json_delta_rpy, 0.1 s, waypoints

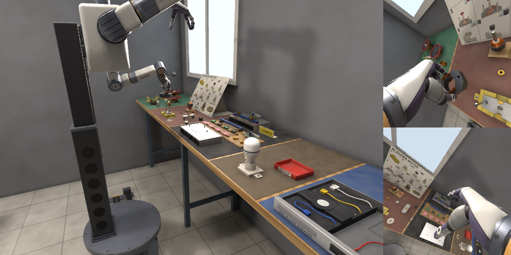R 449 48 1373, 0 0 -100, 100 0 0, 96, tips 15 -12 123, 21 106 124, 4 106 125, -13 107 122, -28 104 102. L 458 444 949, -13 12 -98, -69 -72 0, 35, tips 16 -12 125, 16 -79 125, 7 -45 63, -10 -43 56, -22 -42 51. Camera -48 -1210 1237, 38 87 -31, 91 -40 -3

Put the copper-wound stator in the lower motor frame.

{"right": {"position": {"x": -0.6, "y": -0.6, "z": -0.3}, "rotation": {"roll": 0.0, "pitch": -0.1, "yaw": 0.0}}, "left": {"position": {"x": -7.1, "y": -40.6, "z": 10.0}, "rotation": {"roll": -0.4, "pitch": 0.0, "yaw": -18.4}, "grip": 0.20, "thumb": {"thumb_x": 1.5, "thumb_y": -27.6, "thumb_z": -5.1}, "index": {"index_x": 2.2, "index_y": 26.8, "index_z": -6.1}, "middle": {"middle_x": 0.0, "middle_y": 0.0, "middle_z": -0.1}, "ring": {"ring_x": -0.3, "ring_y": 0.6, "ring_z": 0.3}, "little": {"little_x": 0.4, "little_y": 0.0, "little_z": 0.0}}}
